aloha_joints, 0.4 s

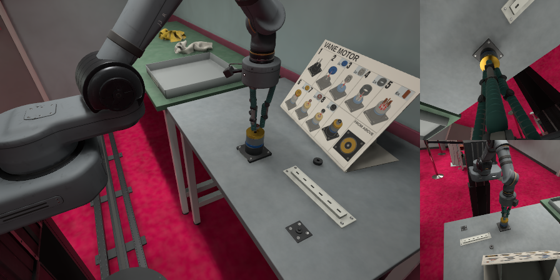R joints 1 -8 36 101 -13 49 -5, 595 43 116, 0 0 -100, -2 -100 0, 20. Torso joints 833. Base. Camera 209 -477 535, 32 73 -60, 90 -43 -5
[0.014, -0.132, 0.636, 1.769, -0.224, 0.859, -0.092, 0.16, 0.833, 0.000, 0.000, 0.000]

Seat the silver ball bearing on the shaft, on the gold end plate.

[0.073, -0.218, 0.654, 1.769, -0.221, 0.837, -0.557, 0.08, 0.833, 0.000, 0.000, 0.000]
